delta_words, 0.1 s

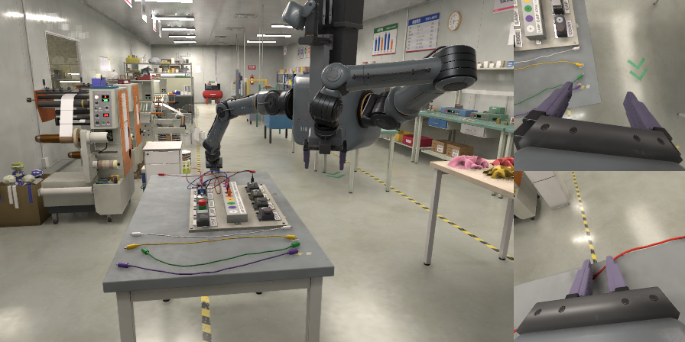R -248 569 2268, -2 67 74, 100 0 3, 27. L 208 267 1158, 9 87 49, 98 0 -18, 94. Base. Camera 1408, 0 24 97, 100 -1 0

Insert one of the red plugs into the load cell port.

R down 1 tipaway 0 close 27 L right 0 B500500500
